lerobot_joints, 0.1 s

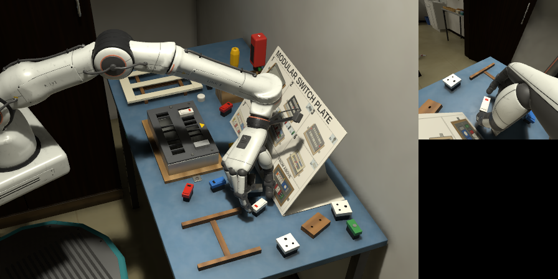R joints 33 62 53 -74 106 126, 533 -535 51, 0 -41 -91, -100 -9 4, 35, tips 22 27 177, 22 106 178, 9 61 105, -14 57 94, -30 55 85. Torso joints 496. Base. Camera -160 -1231 1155, 45 59 -67, 79 -61 -1
{"j1.pos": 33.4, "j2.pos": 62.4, "j3.pos": 52.8, "j4.pos": -74.1, "j5.pos": 106.0, "j6.pos": 125.9, "grip.pos": 26, "thumb_x.pos": 21.6, "thumb_y.pos": 27.3, "thumb_z.pos": 176.9, "index_x.pos": 21.7, "index_y.pos": 105.9, "index_z.pos": 178.2, "middle_x.pos": 8.7, "middle_y.pos": 61.4, "middle_z.pos": 105.3, "ring_x.pos": -14.4, "ring_y.pos": 57.1, "ring_z.pos": 93.7, "little_x.pos": -30.3, "little_y.pos": 55.4, "little_z.pos": 84.5, "t1.pos": 496.0, "forward.pos": 0.0, "left.pos": 0.0, "turn_left.pos": 0.0}

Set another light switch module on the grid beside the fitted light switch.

{"j1.pos": 33.4, "j2.pos": 63.2, "j3.pos": 52.8, "j4.pos": -73.7, "j5.pos": 105.1, "j6.pos": 126.9, "grip.pos": 21, "thumb_x.pos": 21.5, "thumb_y.pos": 33.3, "thumb_z.pos": 176.9, "index_x.pos": 21.7, "index_y.pos": 100.9, "index_z.pos": 178.2, "middle_x.pos": 9.2, "middle_y.pos": 61.8, "middle_z.pos": 104.6, "ring_x.pos": -14.5, "ring_y.pos": 57.0, "ring_z.pos": 93.7, "little_x.pos": -30.0, "little_y.pos": 55.4, "little_z.pos": 84.6, "t1.pos": 496.0, "forward.pos": 0.0, "left.pos": 0.0, "turn_left.pos": 0.0}
